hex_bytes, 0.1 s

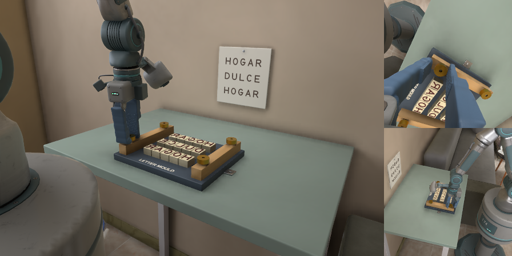R -152 252 683, 2 100 6, 29 -6 96, 35. Base. Camera 311, 1 32 95, 100 -2 0

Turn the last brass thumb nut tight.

8308017FF7FD8365519C4800800800
